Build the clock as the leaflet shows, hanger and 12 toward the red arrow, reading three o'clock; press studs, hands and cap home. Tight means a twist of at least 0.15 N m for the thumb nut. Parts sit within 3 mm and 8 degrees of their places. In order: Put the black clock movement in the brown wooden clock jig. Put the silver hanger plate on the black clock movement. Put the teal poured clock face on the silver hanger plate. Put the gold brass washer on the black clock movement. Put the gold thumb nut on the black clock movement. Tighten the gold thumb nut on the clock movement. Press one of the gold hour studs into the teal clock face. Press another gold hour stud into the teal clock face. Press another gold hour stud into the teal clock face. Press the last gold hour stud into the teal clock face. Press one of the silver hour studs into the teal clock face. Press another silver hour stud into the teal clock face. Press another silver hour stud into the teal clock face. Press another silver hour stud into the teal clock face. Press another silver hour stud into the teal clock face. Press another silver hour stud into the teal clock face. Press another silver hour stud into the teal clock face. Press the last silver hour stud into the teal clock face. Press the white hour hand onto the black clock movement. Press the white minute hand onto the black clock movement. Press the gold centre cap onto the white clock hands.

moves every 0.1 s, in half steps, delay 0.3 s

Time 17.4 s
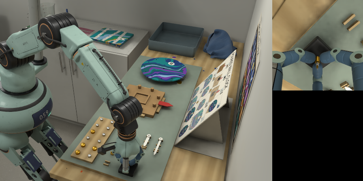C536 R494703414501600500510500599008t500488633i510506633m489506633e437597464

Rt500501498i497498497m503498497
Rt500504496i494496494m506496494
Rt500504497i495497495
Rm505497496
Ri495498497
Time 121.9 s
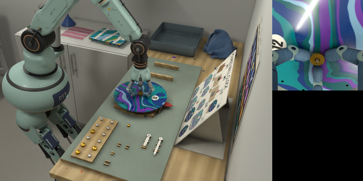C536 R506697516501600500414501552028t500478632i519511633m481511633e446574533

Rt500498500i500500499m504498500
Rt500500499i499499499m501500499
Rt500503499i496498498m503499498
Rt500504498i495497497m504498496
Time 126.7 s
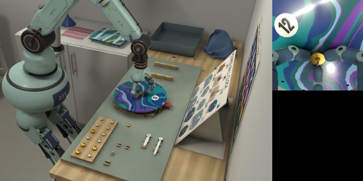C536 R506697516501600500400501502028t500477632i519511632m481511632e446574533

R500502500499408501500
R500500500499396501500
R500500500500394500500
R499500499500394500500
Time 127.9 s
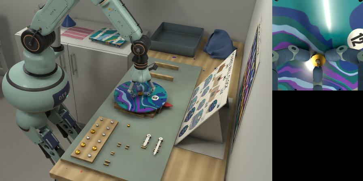C536 R506698516500600500536500407029t500477632i520512632m481512632e447574533

R500500500500394500500
R500500500500396500500
R500500500500394500500
R500500500497396500500
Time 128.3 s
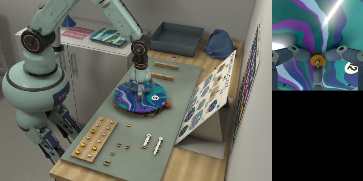C536 R506698516500600500592500461029t500477632i520512632m481512632e447574533

R500500500497396500500
R500500500499394501500
R500500500500394500500
R500500500500394500500
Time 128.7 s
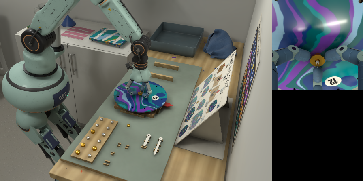C536 R506698516500600500596500528029t500477632i520512632m481512632e447574533

R500500500497396500500
R500500500497396500500
R500500500500394500500
R500500500500396500500
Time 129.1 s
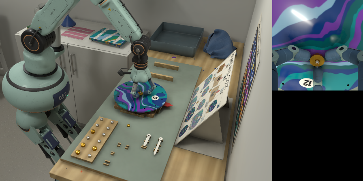C536 R506698516500600500538500593029t500477632i520512632m481512632e447574533

R500500500497396500500
R500500500497394500500
R500500500500402500500
R500500500500438500500
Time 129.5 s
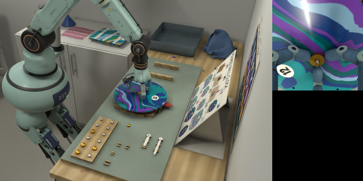C536 R506698516500600500460500592029t500477632i520512632m481512632e447574533

hold
R500500500500496500500
R500500500t500505500i496498500m504498500
hold
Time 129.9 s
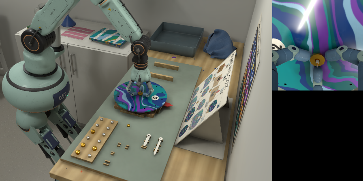C536 R506698516500600500417500556029t500477632i520512632m481512632e447574533

Ri496497500m504497500
Rt500498500i496497500m504497500
Ri500499500m504497500
Rt500502499i496498498m503498498
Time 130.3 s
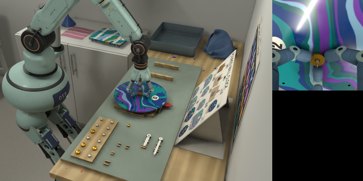C536 R506698516500600500417500555023t500481632i517510633m483510632e447574533

Rt500508496i490495493m509496494
Rt500510495i488494491m511494491
R500500500500508500500
R500500500500546500500
R500500500500584500500
R500500500501602501500t500509495i487493491m512494491
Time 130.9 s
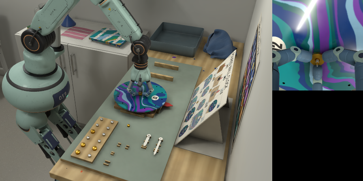C536 R506698516500600500417500556019t500481632i516509632m486508632e447574533

R500500500503604500500t500510494i486492490m513493490
R499500499501606499500t500511493i484491488m515492488
R497500500500608500500
R499500501501608501500
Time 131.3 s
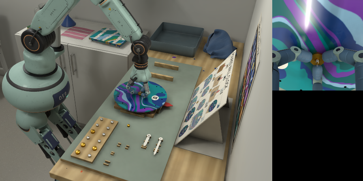C536 R506698516500600500456500590019t500481632i515509632m486508632e447574533

R499500501503606500500t500512493
R499500501501604499500
R499500501500604500500
R499500501503606500500
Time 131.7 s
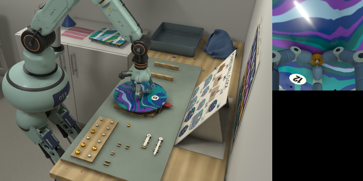C536 R507698515500600500544500590019t500481632i515509632m485508632e447574533

R499500501503606500500
R497500503503606500500
R497500503501606499500
R499500501500606500500
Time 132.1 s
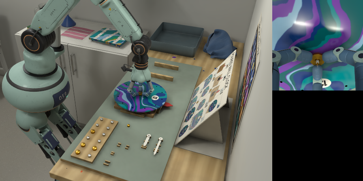C536 R507698515500600500595500532019t500481632i515509632m485508632e447574533

R500500503501606501500
R500500503501606499500
R500500503501606499500
R500500503501606499500
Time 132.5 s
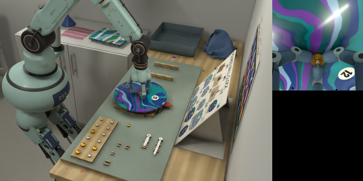C536 R506698515500600500589500454019t500482632i515509633m485509632e447574533

R500500503500606500500
R500500503500606500500
R501500501501600499500
R501500501501562499500t500510494i481493487m513488488
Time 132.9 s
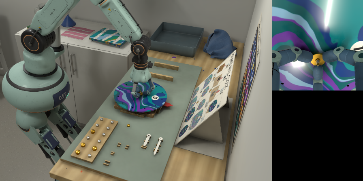C536 R506698515500600500530500404019t500482632i516509633m486509632e447574533

R501500501500522500500i479496486m512485488
hold
hold
R500500500500528500500i478498486m511483488
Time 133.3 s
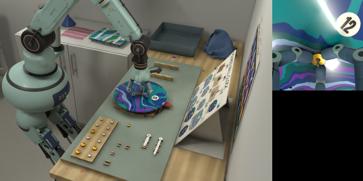C536 R506698515501600500473500404020t500483631i518505633m488514632e447574533

R500500500500550500500
R500502503500538500500
Ri478499485m511482487
hold
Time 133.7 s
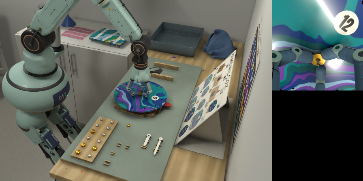C536 R506698515500600500460500408020t500483631i518506633m488513632e447574533

hold
R499502501500528500500t500509495i477500486m509481488
R499502501503552500500
R499502501503538500500i477500486m510480487
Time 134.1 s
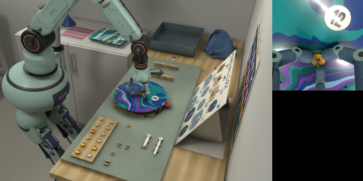C536 R506698515500600500450500413020t500483631i518506633m488513632e447574533

R499502504500514500500
hold
Ri480498487m510480486
R500502503t500507496i486495491m510486489
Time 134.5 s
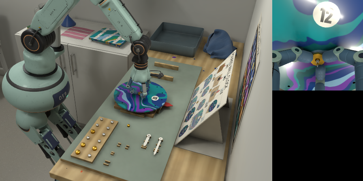C536 R506697515501600500431501427019t500482631i515509632m488513633e447574533

Rt500502498i494499497m503495497
Rt500499500i501500500m499501500
Rt500497500i503502500m497502500
Rt500495500i504502500m495502500
Rt500496500m496502500
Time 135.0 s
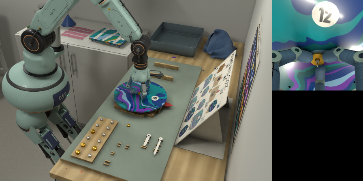C536 R506697515501600500431501428019t500482631i515509632m488513633e447574533

Rt500498500
Rm498500500
Rt500500501m497498500
Rt500499501m497497500
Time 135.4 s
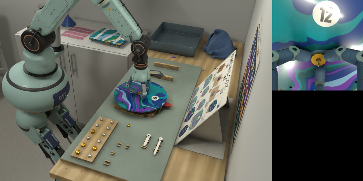C536 R506698516500600500431500428028t500478631i519511632m484515632e447574533

hold
hold
R500488500500498500500t500502500i499499500m501498499
R499478499500492500500t500506498i493496497m507495496
